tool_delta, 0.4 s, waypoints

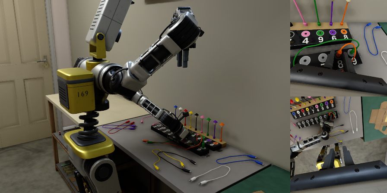R 161 171 1139, 0 100 0, 55 0 -84, 25. L 258 596 1268, 75 65 16, 21 -1 -98, 25. Base. Camera 643, 0 27 96, 100 1 0

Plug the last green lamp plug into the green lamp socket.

R500500501 L505500487500495501500 B500500500
